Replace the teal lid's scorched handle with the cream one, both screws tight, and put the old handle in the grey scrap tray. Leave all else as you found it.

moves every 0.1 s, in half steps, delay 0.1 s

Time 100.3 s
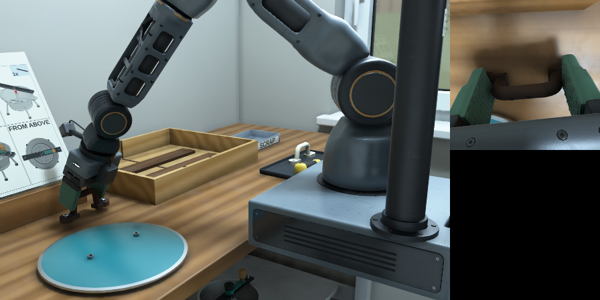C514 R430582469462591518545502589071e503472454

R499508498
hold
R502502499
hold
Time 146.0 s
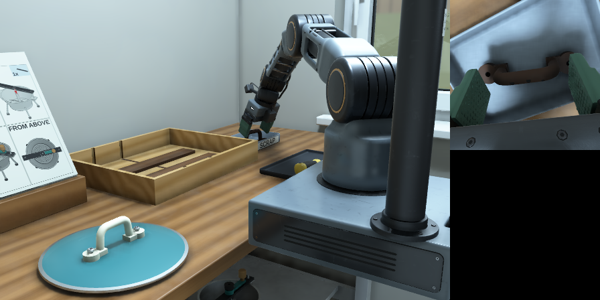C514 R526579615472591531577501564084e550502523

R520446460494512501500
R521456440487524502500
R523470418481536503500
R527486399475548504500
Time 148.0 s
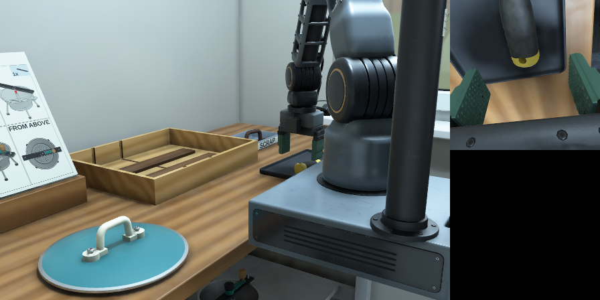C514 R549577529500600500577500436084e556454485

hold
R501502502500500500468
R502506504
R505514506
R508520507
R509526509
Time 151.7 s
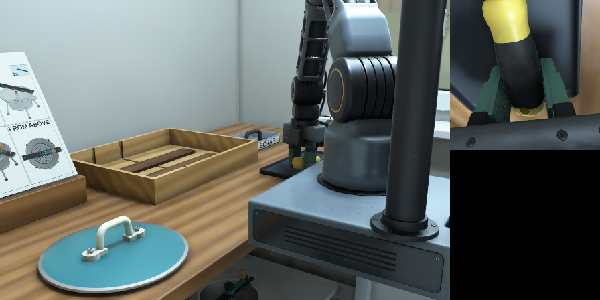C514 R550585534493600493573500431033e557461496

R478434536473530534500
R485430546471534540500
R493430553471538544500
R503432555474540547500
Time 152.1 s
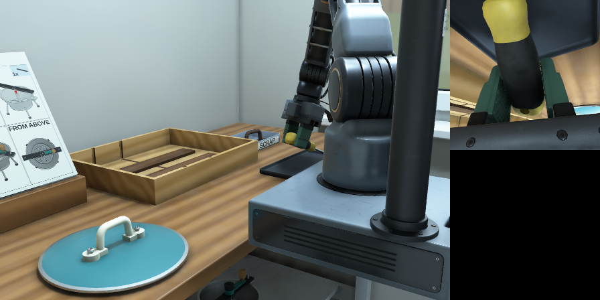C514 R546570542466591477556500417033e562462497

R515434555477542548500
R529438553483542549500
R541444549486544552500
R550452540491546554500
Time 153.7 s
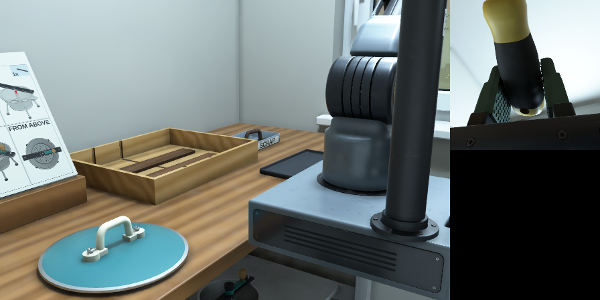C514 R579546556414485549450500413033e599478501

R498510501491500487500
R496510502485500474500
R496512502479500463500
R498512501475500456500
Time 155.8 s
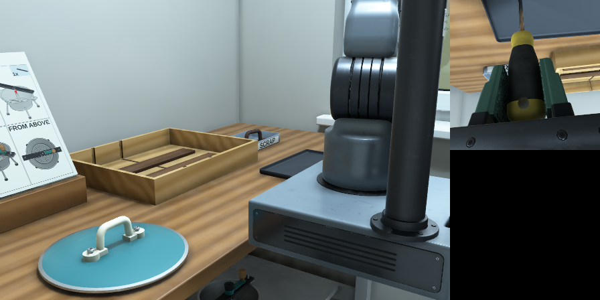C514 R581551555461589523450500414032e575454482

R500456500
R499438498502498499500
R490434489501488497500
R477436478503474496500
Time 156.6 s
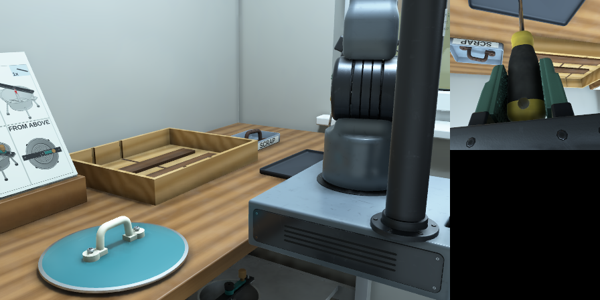C514 R572531547458590512484506402031e569448469

R416500415511396490500
R416500415511394490500
R417500417511394490500
R416500415509394491500
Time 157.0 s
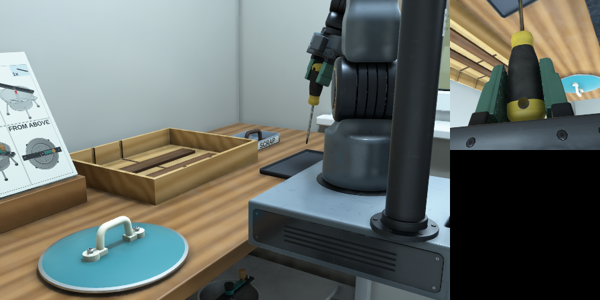C514 R552531526467594487566513426031e563446456

R416500415508394489500
R414500416506394490500
R414500416507394492500
R414500416505394493500
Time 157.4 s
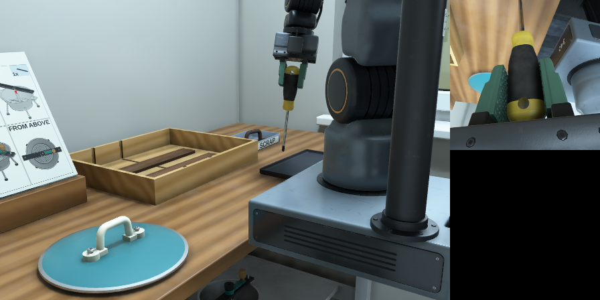C514 R536531510487596477599510487031e562445448

R416498415505396493500
R414500416505394493500
R414500416504394494500
R413500417504394494500
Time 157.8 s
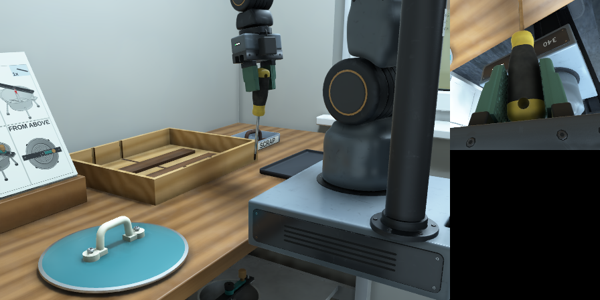C514 R519531492512598482578502562031e565445445

R413500417504394495500
R413500414502394495500
R413500414502394495500
R413502414502394495500
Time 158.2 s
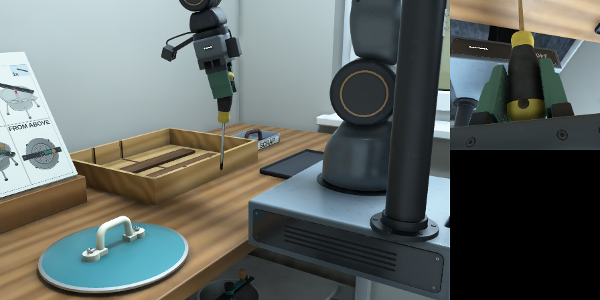C514 R500530474525597500509497600031e560445449

R414502416502394495500
R414500416500394496500
R413500414500394496500
R416502415500396496500
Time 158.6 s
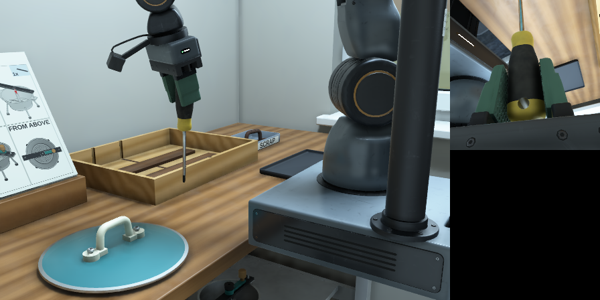C514 R482530456520596520434498575031e549446448

R426504425499408498500
R438506440499426498500
R459506460499452498500
R477506478500472500500
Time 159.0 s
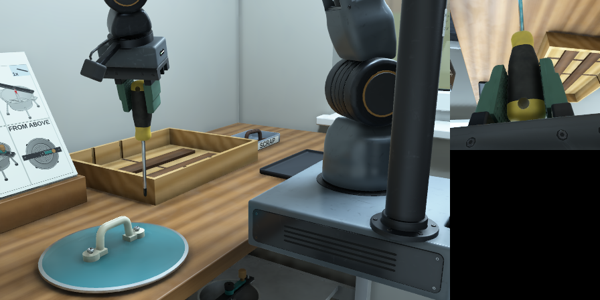C514 R466531440505596529401500517031e539449443

R491504491498488501500
hold
hold
hold
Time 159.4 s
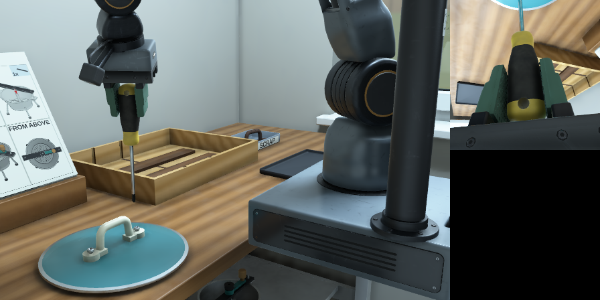C514 R463532438502596529400500504031e537450442

hold
hold
hold
R503500501
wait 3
R500502500500490500500
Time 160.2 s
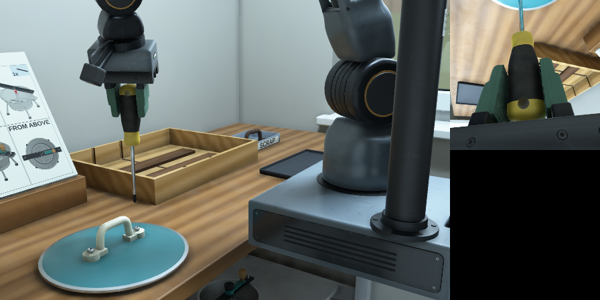C514 R463532438502596529400500504031e538449442

R500504500501480502500
R499506498501464502500
R499508498502448499500
R502512499502432499500
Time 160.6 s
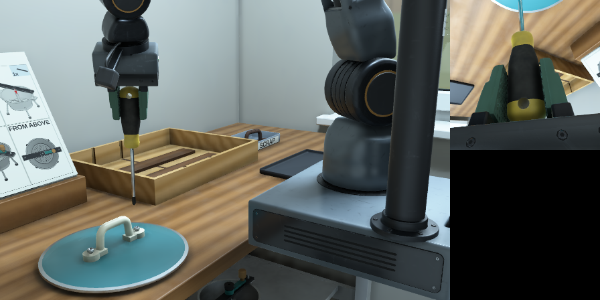C514 R463533437495596529401500483031e539449442

R502516499500420500500
R501516497500416500500
R501516497502416499500
R501516497503416501500
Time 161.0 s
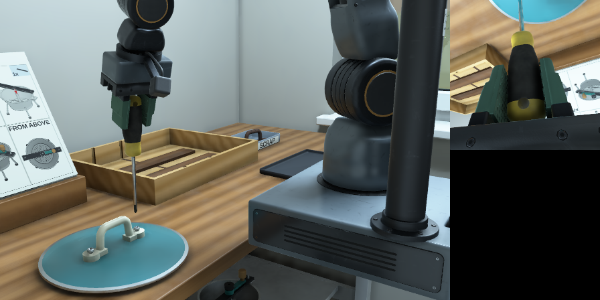C514 R463537437478596519434500425031e546447444

R502516499503416501500
R502514499502426499500
R502512499500438500500
R500508500500456500500
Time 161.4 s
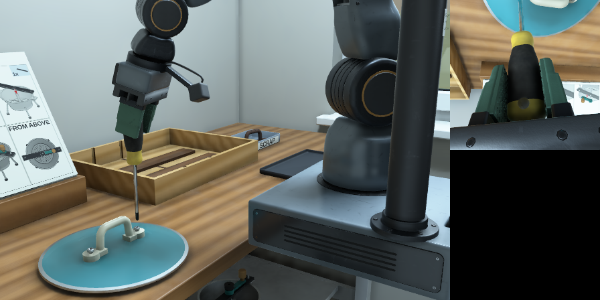C514 R464541436471596504485500401031e548447446

R500504500502476499500
R502502499502488499500
R502500499500496500500
hold
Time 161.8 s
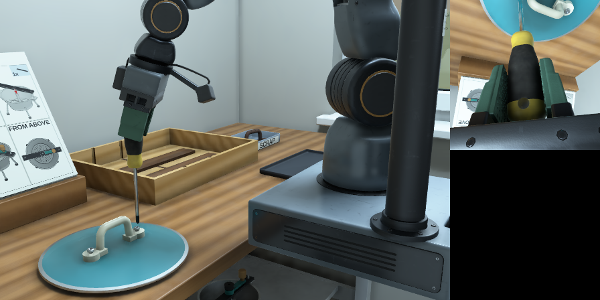C514 R464541436471596501496500400031e548447446

hold
R496506502
R495512503
R496514502
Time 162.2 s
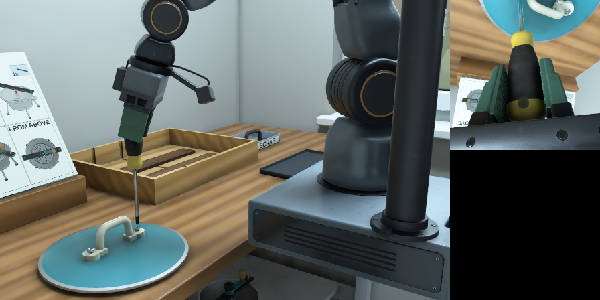C514 R463543437471596501496500400031e547447446

R498512501500504500500
R500506500500524500500
R500506500498546501500
R498506501498570501500
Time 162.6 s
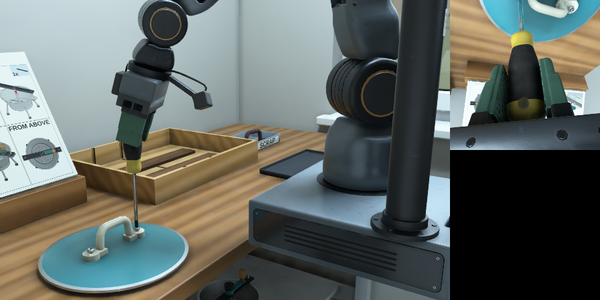C514 R463544437471596505484500401031e546447446

R499506503497588499500
R499506503497598499500
R501506502498606501500
R501506502498612501500
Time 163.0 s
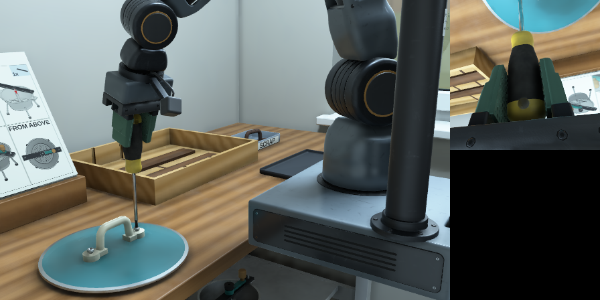C514 R463544437483596524419501441031e540449443

R501504502498612501500
R501504502499598503500
R501504502499576503500
R501504502499546503500
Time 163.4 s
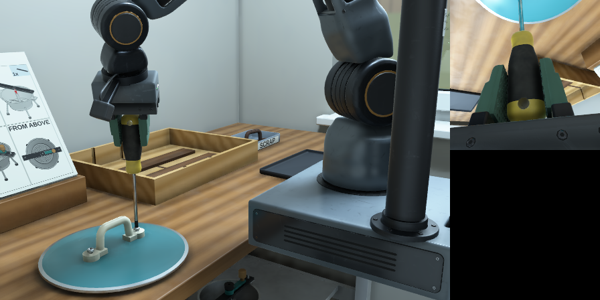C514 R463544437503596529400501509031e532452441

R500504500501520502500
hold
hold
R499504503
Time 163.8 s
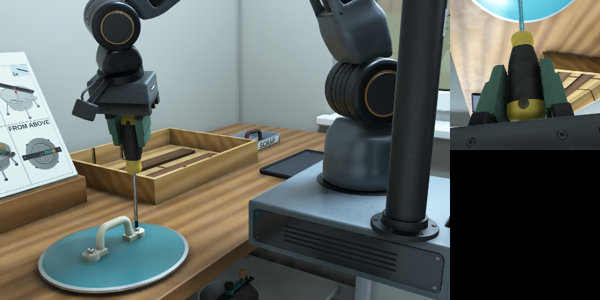C514 R464544437506596529402501517031e531452440

R499498503
R499492503501496502500
R498488501501476502500
R500490500501452502500
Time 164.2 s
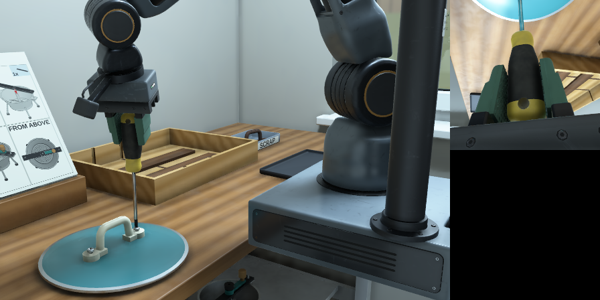C514 R463543438504596529401500514031e532452441

R499494498502422499500
R499498498502400499500
R499500498503390501500
R500498500503390501500
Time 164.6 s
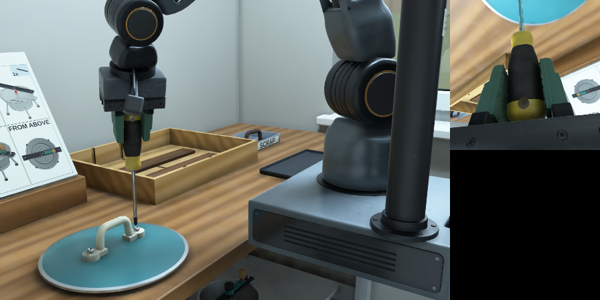C514 R463542437486596526412500452031e538449442

R500498500502394499500
R499498498502400499500
R499498498502414499500
R500500500502432499500
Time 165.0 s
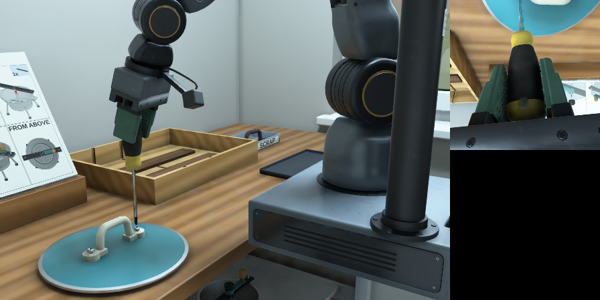C514 R463542437472596509471500404031e546447445

R500504500500460500500
R500508500500484500500
R500510500
R500510500
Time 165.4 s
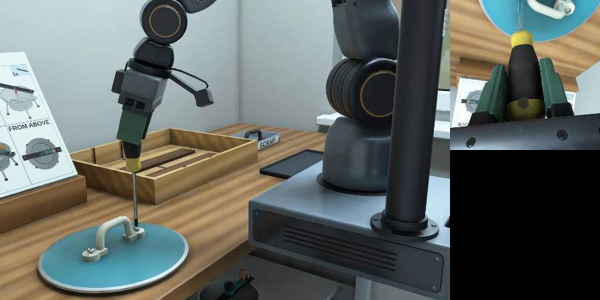C514 R463543437470596501497500400031e547447446

R500506500500516500500
R500504500500540500500
R500504500500564500500
R501504502498584501500
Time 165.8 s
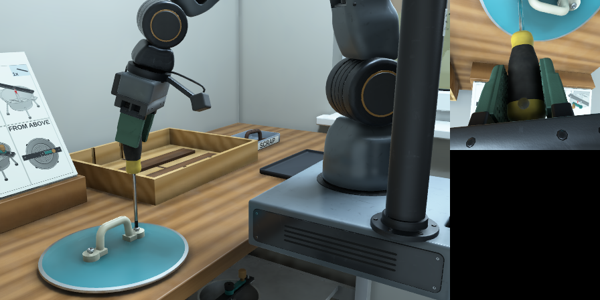C514 R463544437471596507477501403031e546447446

R501504502496596502500
R501504502496604500500
R499504503497608499500
R501504502498608501500
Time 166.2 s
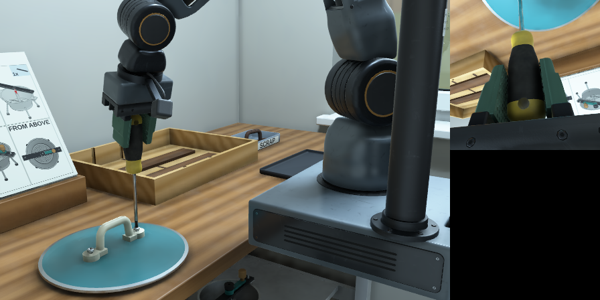C514 R463544437484596524418500443031e541448443

R503504501498608501500
R501506502498608501500
R501506502498606501500
R503506501499606503500
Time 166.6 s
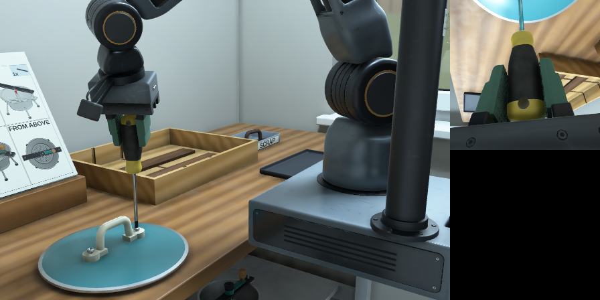C514 R463544437510596527405501530031e530453440

R503506501499608503500
R501506502501608502500
R501506502500608500500
R501506502501608502500
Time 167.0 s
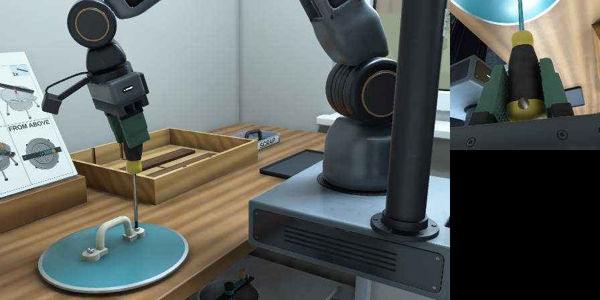C514 R464544437527596511456501590031e524455442

R503506501501606502500
R501506502502608499500
R500506500502608499500
R500506500502608499500
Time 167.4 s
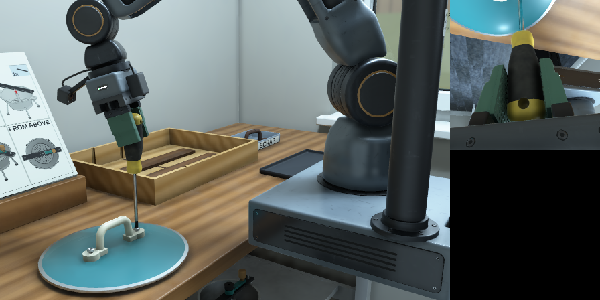C514 R464544437527595488535502594031e524455446

R500506500502606499500
R501506502502608499500
R500506500502608499500
R500506500502608499500
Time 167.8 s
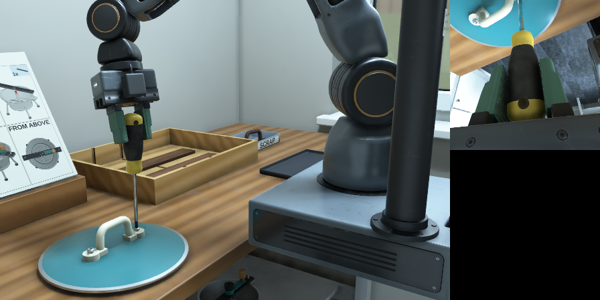C514 R464544436510595472592502540031e531452449

R498506501501596497500
R499506503501572497500
R501506502502546499500
R501506502502522499500
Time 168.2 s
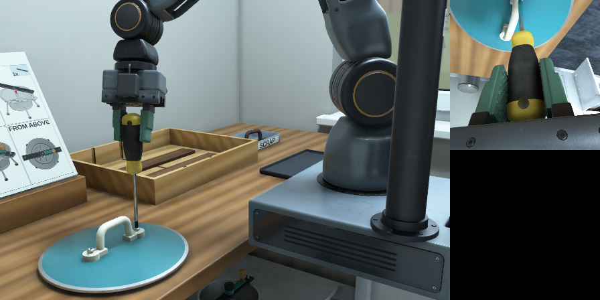C514 R463544436495595470599501488031e536450449

hold
hold
hold
R500498500
R500492500504496498500
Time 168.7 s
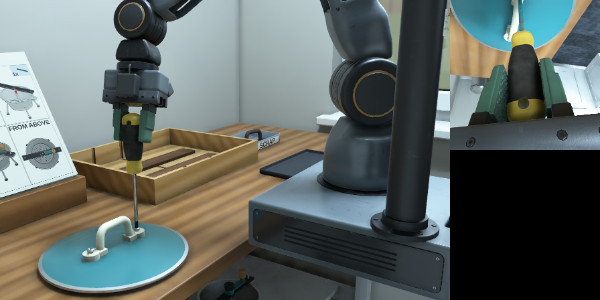C514 R463544436494595470598501482031e537449449

R500490500504478498500
R500492500502454499500
R500498500502426499500
R503500501502404499500
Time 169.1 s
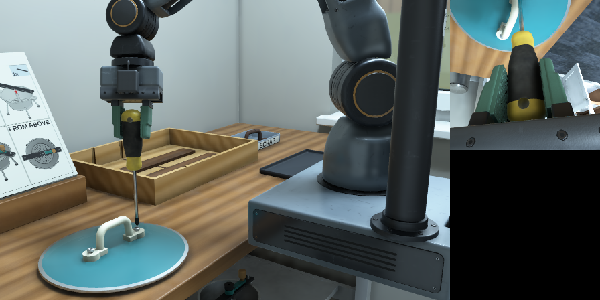C514 R463542436502596471600500508031e536450449

R503500501502396499500
R503500501500394500500
R501500502500394500500
R501500502502394499500
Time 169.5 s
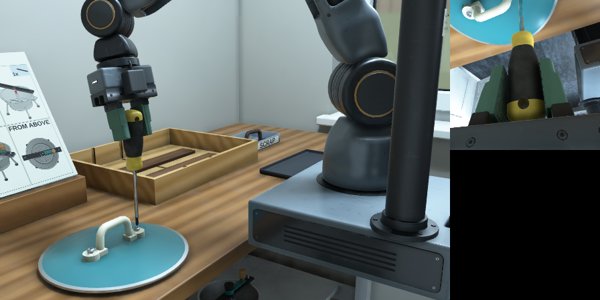C514 R464542437522596481564501577031e528453448

R500500500502396499500
R500500500502396499500
R499500503502396499500
R499498503502396499500
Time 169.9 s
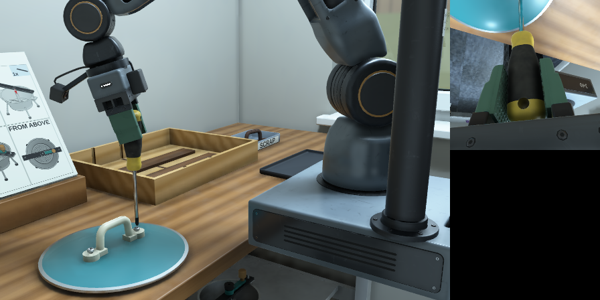C514 R464542437529596506479500598031e524455443

R500498500500396500500
R500498500500396500500
R498498501503396501500
R498498501503394501500
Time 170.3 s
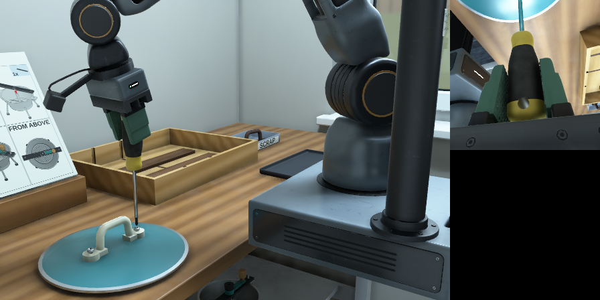C514 R464542437518596523421500561031e527454441

R497500499502396499500
R497500499502396499500
R499498498500396500500
R500498500500396500500
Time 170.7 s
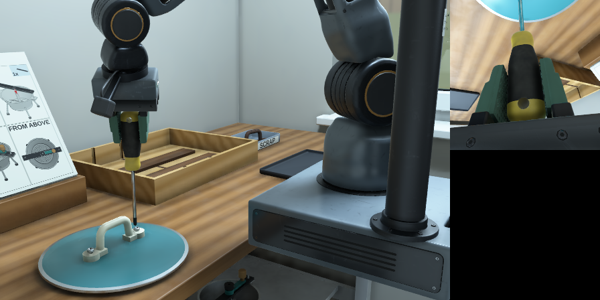C514 R463542437493596528403500475031e537450442

R498498501502394499500
R497498499502394499500
R499498498502398499500
R502500499503404501500
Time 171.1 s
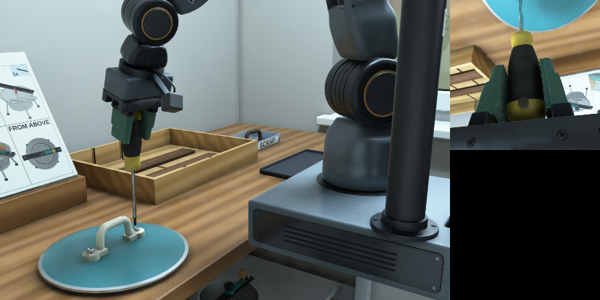C514 R463542437476596517442500418031e543448444

R500500500503418501500
R500500500502438499500
R500502500500462500500
R500508500
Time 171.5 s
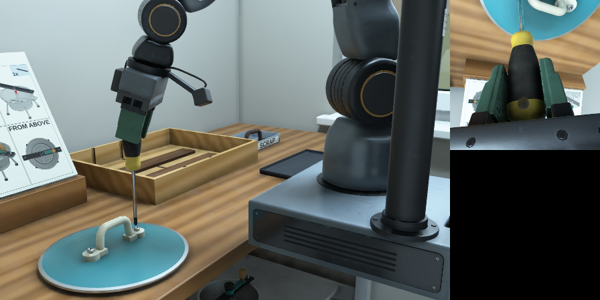C514 R463542437471596502493500400031e547447446

R500510500
R500510500
R500506500500518500500
R500506500500542500500
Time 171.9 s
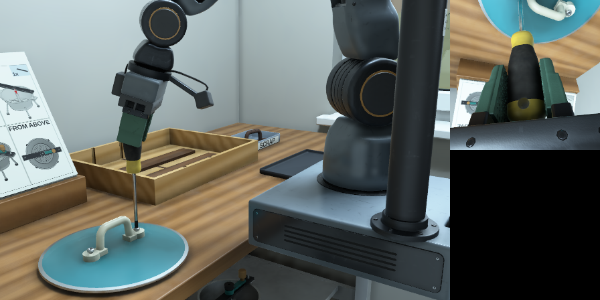C514 R463544437471596502494500400031e546447446

R500504500498566501500
R501504502498586501500
R498504501497598499500
R498504501497602499500
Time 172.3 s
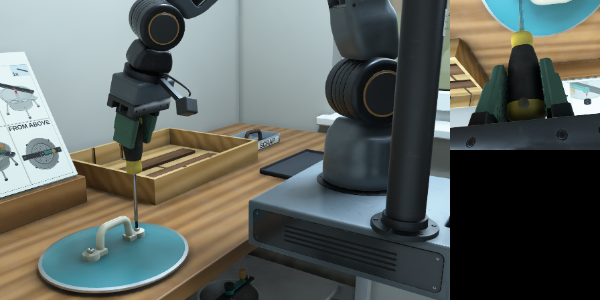C514 R463544437478596519436501423031e542448444

R501504502496604502500
R503504501497608504500
R501506502498608501500
R500506500498606501500
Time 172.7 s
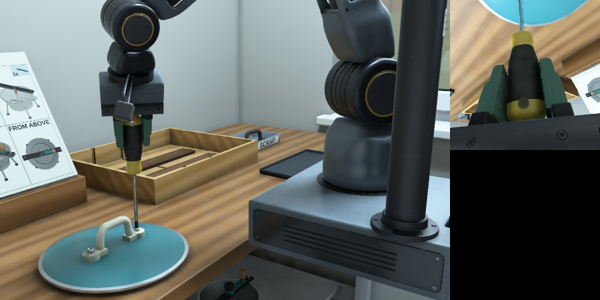C514 R463544437496596529402501483031e536450441

R501506502499606503500
R503506501499608503500
R501506502499608503500
R501506502499608503500
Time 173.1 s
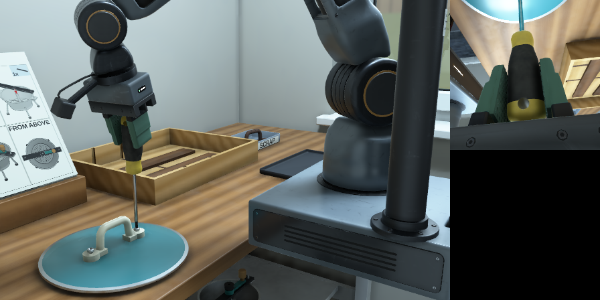C514 R464544437520596521425501567031e526454441

R501506502499608503500
R500506500501608502500
R500506500500608500500
R500506500500608500500
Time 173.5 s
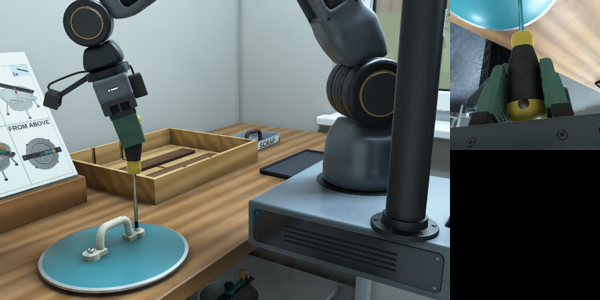C514 R464544437529596500497501600031e523456444

R500506500501606502500
R500506500502606499500
R498506501500608500500
R498506501500608500500
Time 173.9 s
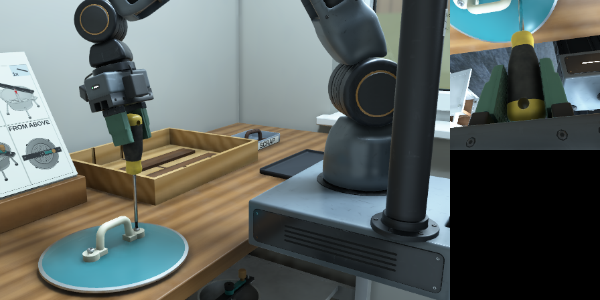C514 R464544436520595478570501571031e527454448

R500506500502606499500
R500506500502606499500
R498506501502594499500
R499506503501572497500
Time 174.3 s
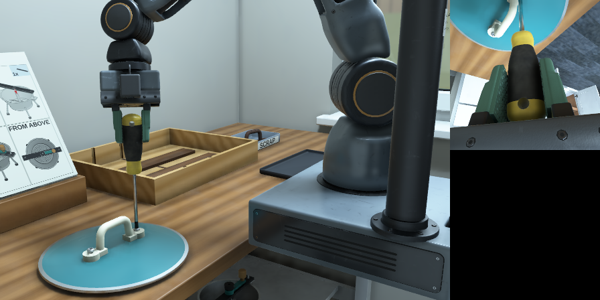C514 R463544436502595470600501510031e533451449

R499506503501544497500
R501506502502520499500
hold
hold
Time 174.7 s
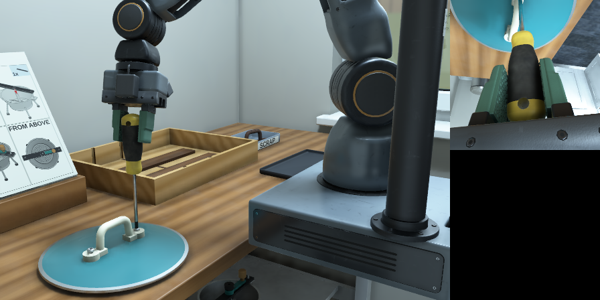C514 R463544436494595470598501482031e537449449

R500504500
R500498500
R503492501502496499500
R503490501502476499500
R503492501502454499500
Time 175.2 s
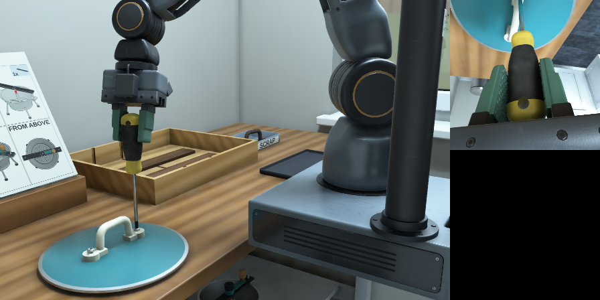C514 R463543436495596471599500483031e537449449

R500498500502426499500
R500500500500406500500
R501500502500398500500
R503500501502394499500
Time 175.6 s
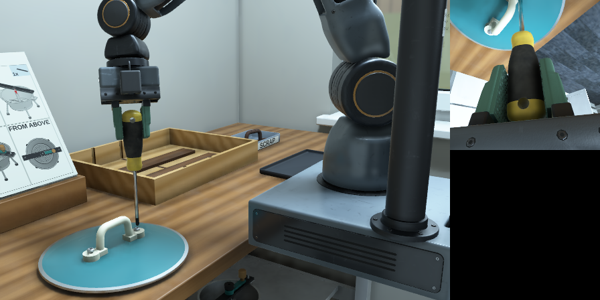C514 R464542436512596474590501545031e530452448

R503500501502394499500
R501500502502396499500
R501500502502396499500
R500500500500394500500
